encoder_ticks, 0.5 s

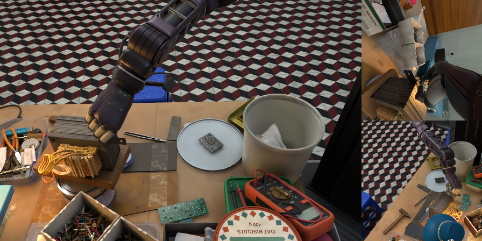R joints 23 61 -28 93 44 -43 -23, 545 -397 239, 33 -47 -82, 81 58 0, 0, tips 14 31 91, 16 46 92, 6 38 53, -8 34 48, -18 34 44. Torso joints 599. Camera 750 46 740, -49 -51 -71, -70 71 -2
2309,2742,1725,3106,2546,1557,1786,0,14,31,91,16,46,92,6,38,53,-8,34,48,-18,34,44,599

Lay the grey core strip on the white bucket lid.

2394,2731,1708,2987,2870,1452,1646,4,14,27,91,15,52,92,6,36,62,-8,34,54,-18,33,49,599
